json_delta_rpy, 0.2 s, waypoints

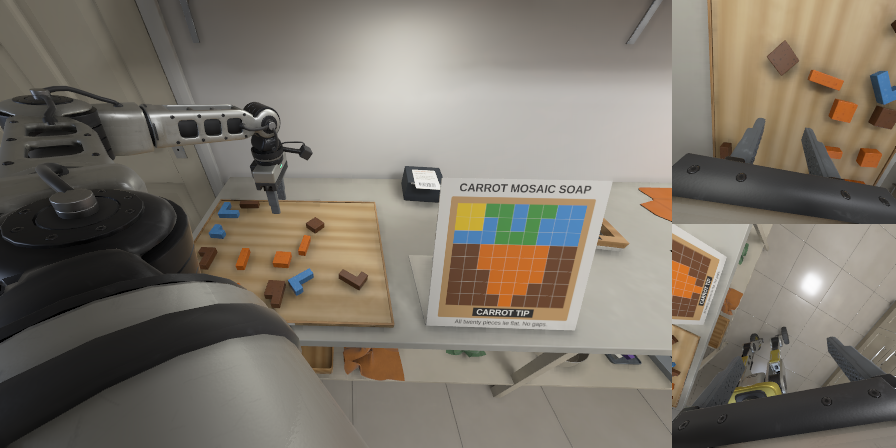R 365 -255 393, 0 0 -100, 0 -100 0, 110. L 319 545 113, 1 -1 -100, -72 -69 0, 50. Base. Head 49 42. Camera 95 63 496, 49 56 -67, 75 -66 0

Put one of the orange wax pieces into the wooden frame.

{"right": {"position": {"x": 0.1, "y": 0.0, "z": 0.0}}, "left": {"position": {"x": -9.1, "y": -13.3, "z": -5.0}}, "base": {"forward": 0.2, "left": -0.1, "turn_left": 0.0}, "head": {"pan": -0.1, "tilt": 0.0}}
